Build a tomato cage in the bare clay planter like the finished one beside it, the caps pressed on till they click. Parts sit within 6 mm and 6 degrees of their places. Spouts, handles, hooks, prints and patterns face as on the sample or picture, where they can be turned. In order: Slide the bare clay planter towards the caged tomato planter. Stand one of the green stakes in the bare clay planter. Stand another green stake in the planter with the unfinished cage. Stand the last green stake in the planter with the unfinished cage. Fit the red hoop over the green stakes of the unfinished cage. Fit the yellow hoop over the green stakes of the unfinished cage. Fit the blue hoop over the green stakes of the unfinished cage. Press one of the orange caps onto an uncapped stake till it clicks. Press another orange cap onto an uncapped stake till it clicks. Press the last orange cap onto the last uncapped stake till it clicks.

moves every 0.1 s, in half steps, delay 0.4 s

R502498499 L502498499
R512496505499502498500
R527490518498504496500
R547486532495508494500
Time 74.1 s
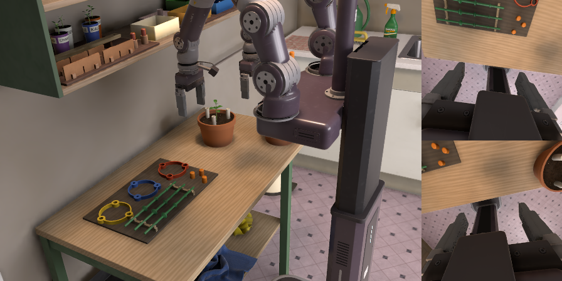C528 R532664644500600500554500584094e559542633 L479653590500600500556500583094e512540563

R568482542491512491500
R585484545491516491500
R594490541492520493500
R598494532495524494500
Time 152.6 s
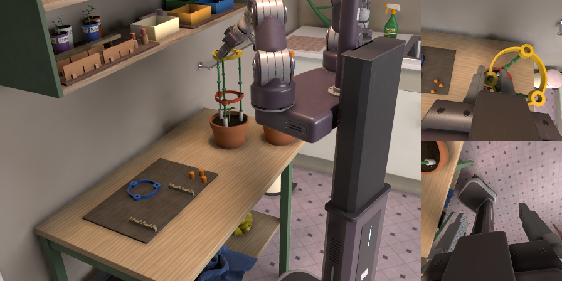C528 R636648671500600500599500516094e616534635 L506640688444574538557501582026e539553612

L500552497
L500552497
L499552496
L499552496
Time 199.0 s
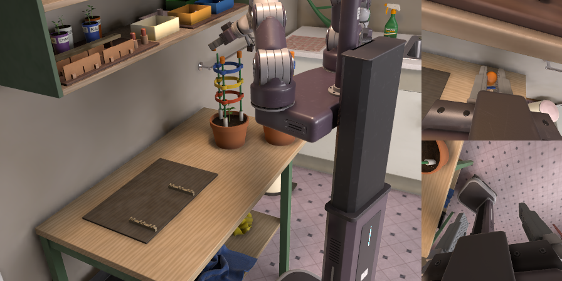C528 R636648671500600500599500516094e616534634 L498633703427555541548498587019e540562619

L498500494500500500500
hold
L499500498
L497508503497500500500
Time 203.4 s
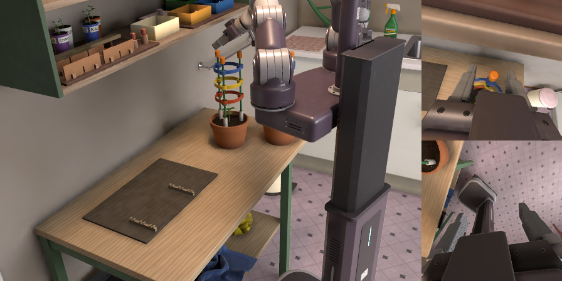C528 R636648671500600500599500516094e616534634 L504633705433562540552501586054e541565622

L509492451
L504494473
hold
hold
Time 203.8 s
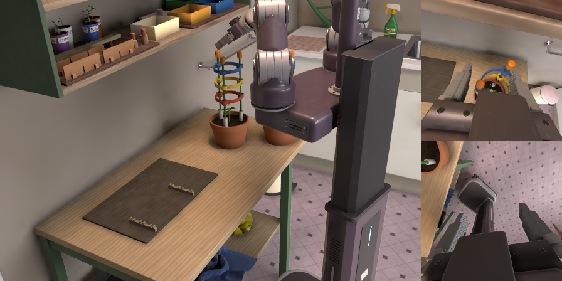C528 R636648671500600500599500516094e616534634 L508628691433562541552500585070e543552611

hold
hold
hold
hold
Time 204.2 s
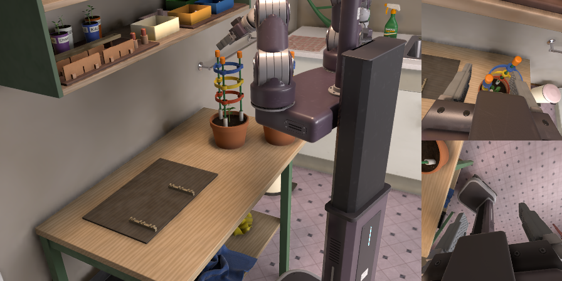C528 R636648671500600500599500516094e616534634 L509627685433562540552501586070e544549607

hold
hold
hold
hold
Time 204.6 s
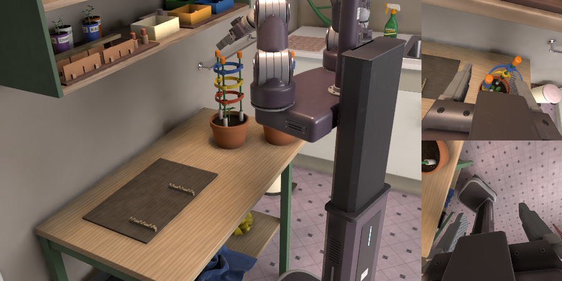C528 R636648671500600500599500516094e616534634 L509627685433562540552501586070e544549607

hold
hold
hold
hold
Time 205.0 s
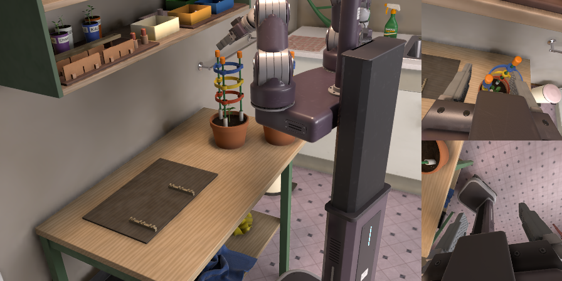C528 R636648671500600500599500516094e616534634 L509627685433562539552501586070e544549607

done
